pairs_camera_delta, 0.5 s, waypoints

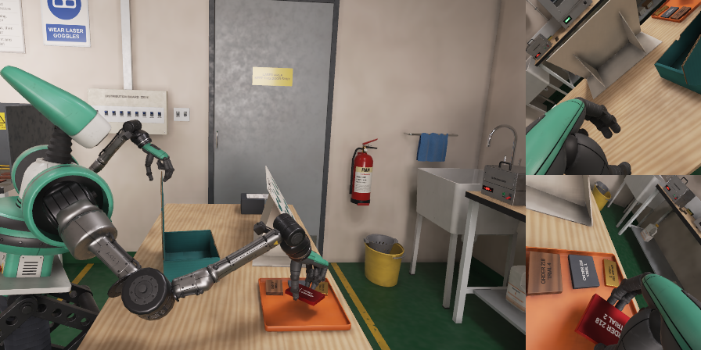R 106 299 1005, -4 98 20, 63 -13 76, 51, tips 15 12 124, 23 78 125, 7 78 125, -10 41 57, -22 41 52. L -409 11 1512, -4 98 19, -100 -5 4, 40, tips 16 -19 124, 23 -74 125, 6 -74 125, -10 -41 66, -22 -39 59. Base. Camera 546, 3 -98 -20

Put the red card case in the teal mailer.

R: position x=-19 y=-49 z=+3 rotation rx=-0.1 ry=+0.6 rz=-0.2 grip=-14 thumb thumb_x=+1 thumb_y=+15 thumb_z=-1 index index_x=-1 index_y=-8 index_z=-1 middle middle_x=+0 middle_y=-7 middle_z=-1 ring ring_x=+0 ring_y=+2 ring_z=-1 little little_x=+0 little_y=+0 little_z=+0 | L: position x=+0 y=+0 z=+0 rotation rx=-0.1 ry=+0.4 rz=+0.0 grip=+1 thumb thumb_x=+0 thumb_y=+1 thumb_z=+0 index index_x=+0 index_y=+0 index_z=+0 middle middle_x=+0 middle_y=+0 middle_z=+0 ring ring_x=+0 ring_y=+0 ring_z=+0 little little_x=+0 little_y=+1 little_z=+0 | base forward=+0 left=+0 turn_left=+0.0
